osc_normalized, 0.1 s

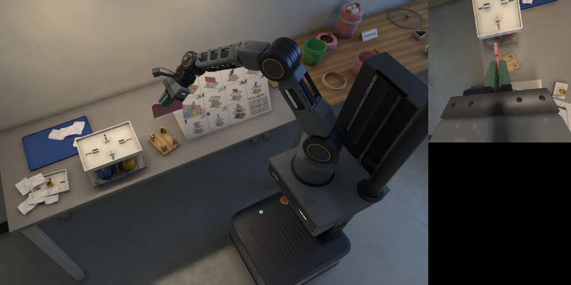R 441 -441 260, 67 -2 -74, -3 -100 0, 4. Base. Camera 694 417 1219, -28 -52 -81, -89 46 1

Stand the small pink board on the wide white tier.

[0.000, 0.000, 0.000, 0.000, 0.000, 0.000, 1.00, 0.151, 0.000, 0.000]
